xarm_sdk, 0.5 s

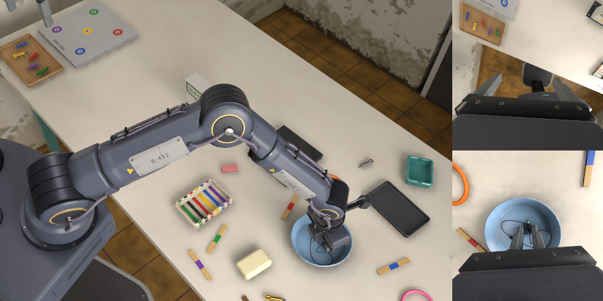R 388 -660 19, 12 -8 -99, -58 -82 0, 17. L 402 191 364, 0 0 -100, 0 -100 0, 110. Base. Camera -237 -726 1124, 53 30 -79, 50 -87 1
right.set_servo_cartesian([387.6, -659.5, 19.3, -179.8, -8.2, -35.2])
right.set_gripper_position(132)
left.set_servo_cartesian([401.8, 191.4, 363.7, -180.0, 0.1, 0.0])
left.set_gripper_position(850)
base.move(0.0, 0.0, 0.0)

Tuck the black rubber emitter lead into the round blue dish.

right.set_servo_cartesian([385.6, -658.8, 53.6, -179.8, -8.2, -35.2])
right.set_gripper_position(441)
left.set_servo_cartesian([401.7, 191.3, 363.8, -180.0, 0.2, 0.0])
base.move(0.1, 0.0, 0.0)
